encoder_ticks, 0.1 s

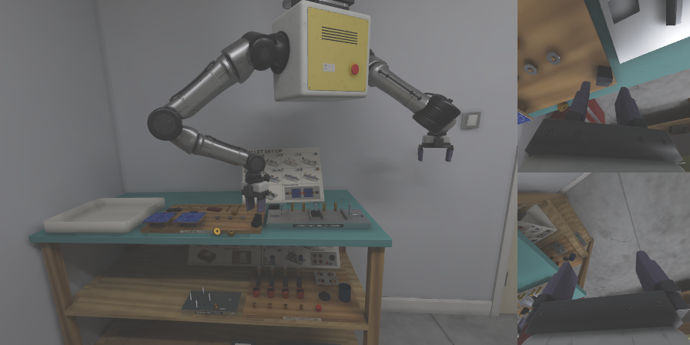R joints -54 0 72 113 51 -90 -11, -119 -559 1038, 1 0 -100, -76 -65 -1, 94. L joints 23 56 -110 126 7 -67 31, 83 245 911, -1 0 -100, -92 -38 1, 42. Torso joints 759. Base. Camera -714 638 1228, 87 -45 -20, -47 -88 -4
1434,2048,2870,3338,2626,1020,1919,94,2313,2688,795,3481,2129,1289,2400,42,759,0,0,2048

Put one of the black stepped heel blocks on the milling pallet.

1433,2047,2870,3339,2626,1020,1919,94,2309,2683,796,3456,2128,1308,2399,42,759,0,0,2048
